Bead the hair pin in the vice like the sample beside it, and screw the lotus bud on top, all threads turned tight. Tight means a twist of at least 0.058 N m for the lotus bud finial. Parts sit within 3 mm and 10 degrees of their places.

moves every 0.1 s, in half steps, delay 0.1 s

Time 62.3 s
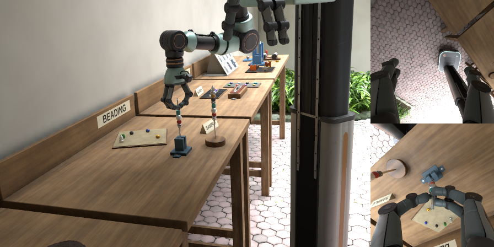C516 R490582588500600500424500435004t500487629i512508631m488507631e554529634 L529510427500600500456500590126t500575645i512426647m488426647e593405432

Rm500498500
Rt500501500i500499500m500499500
Rt500499500i500501500m500501500
Rt500497500i500502500m500502500
Rt500496500i500503499m500504499
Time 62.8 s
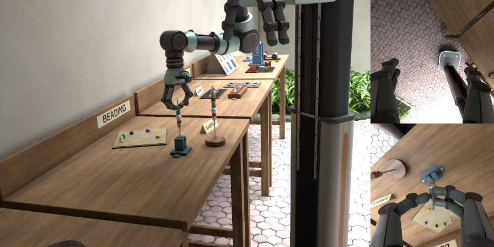C516 R490582588500600500424500435005t500487629i512509631m488508631e554529634 L529510427500600500456500590126t500575645i512426647m488426647e593405432

R502498501t500495500i500504500m500504500
Rt500494500i500511499m500511499
Rt500497500i500511499m500511499
Ri500506500m500507500
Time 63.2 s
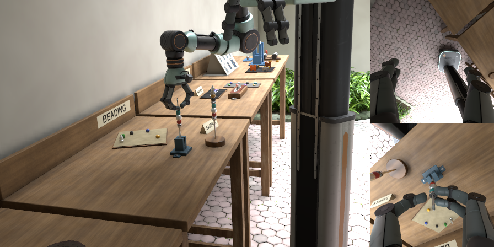C516 R490582588500600500424500435018t500480629i512516631m488515631e554529634 L529510427500600500456500590126t500575645i512426647m488426647e593405432

Rm500502500
hold
Ri500499500m500499500
R500496504t500500501
R494488511
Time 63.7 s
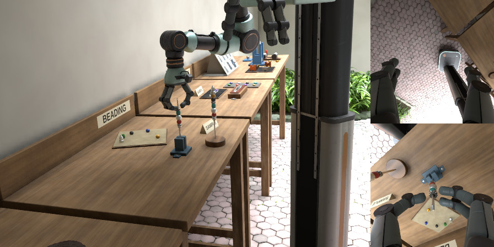C516 R490582588500600500424500435023t500480629i512519631m488520630e554529634 L529510427500600500456500590126t500575645i512426647m488426647e593405432

R485482522
R464488544
R449504564
R435520578500506500500
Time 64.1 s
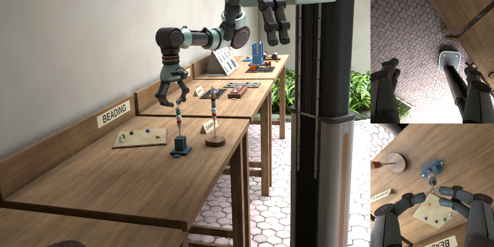C516 R483580596500600500424500435022t500480630i512519631m488519630e542521650 L529510427500600500456500590126t500575645i512426647m488426647e593405432

R428530584500514500500
R428534584500522500500
R429538583499528502500
R431538577499532502500
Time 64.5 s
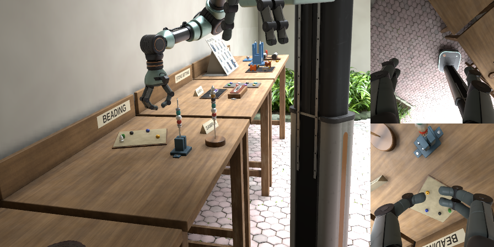C516 R470586611501600500417501444022t500480630i512519631m488519630e530510660 L528510428500600500456500590126t500575645i512426647m488426647e593405432

R430540581499534502500
R427542582500536500500
R430546579500534500500
R429548578500532500500
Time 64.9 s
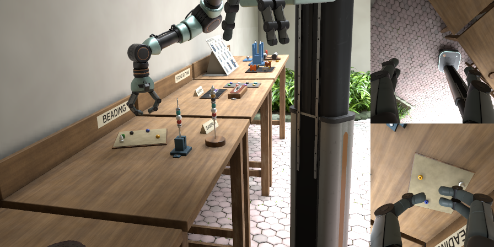C516 R454595627501600500406500466022t500480630i512519631m488519630e523508660 L529510428500600500456500590126t500575645i512426647m488426647e593405432

R434550576501528503500
R445550563501522503500
R459548547502516501500
R477538528502508501500
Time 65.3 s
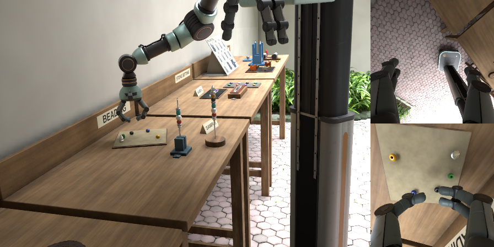C516 R441606642500600499401500485022t500480630i512519631m488519630e514514651 L528510428500600500456500590126t500575645i512426647m488426647e593405432

R491528514
R498514506
R501508503
hold
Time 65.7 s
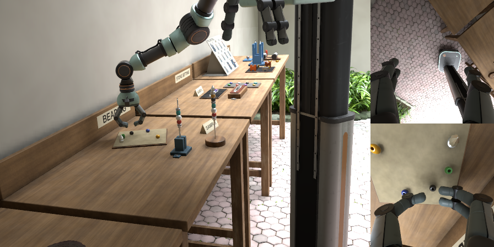C516 R438611644500600500401500487022t500480630i512519631m488519630e510517645 L528510428500600500456500590126t500575645i512426647m488426647e593405432

hold
hold
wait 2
R503510499
R503522499
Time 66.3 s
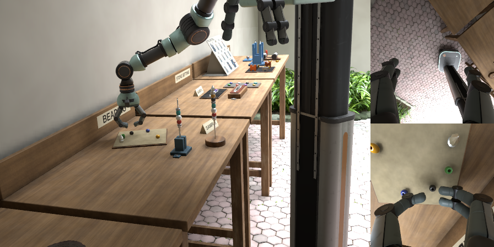C516 R438612645500600500401500487022t500480630i512519631m488519630e509518644 L528510428500600500456500590126t500575645i512426647m488426647e593405432

R503532499
R502530501
R502524501
R502514501
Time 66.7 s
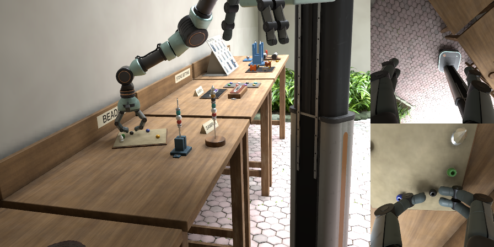C516 R438618644500600500401500487022t500480630i512519631m488519630e507520640 L529510428500600500456500590126t500575645i512426647m488426647e593405432

R502508501
R502504501
hold
hold
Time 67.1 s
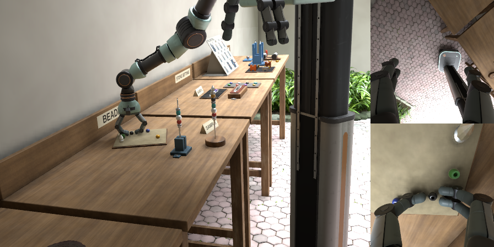C516 R438620644500600500401500487022t500480630i512519631m488519630e506520638 L529510428500600500456500590126t500575645i512426647m488426647e593405432

hold
Rt500505500i500495500m500495500
hold
Ri500495500
Rt500503500i500495500m500495500
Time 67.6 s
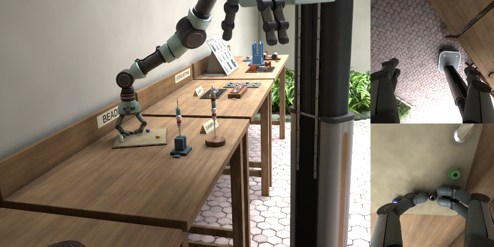C516 R438620644500600500401500487015t500484630i512515631m488516630e506520638 L529510428500600500456500590126t500575645i512426647m488426647e593405432

Rt500503500i500495500m500495500
Ri500495500
Rt500499500i500498500m500495500
Rt500500499i500499499m500499500
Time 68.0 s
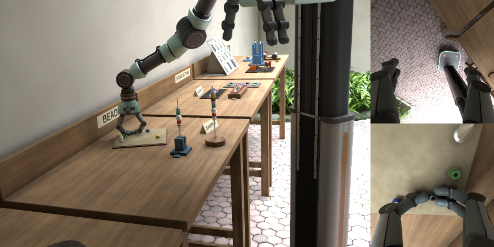C516 R438620644500600500401500487009t500486630i512511631m488511631e506520638 L529510428500600500456500590126t500575645i512426647m488426647e593405432

Rt500502498i500498499m500499499
Rt500504497i500498498
R502488501t500504498m500499499
R502470501i500497499m500497499
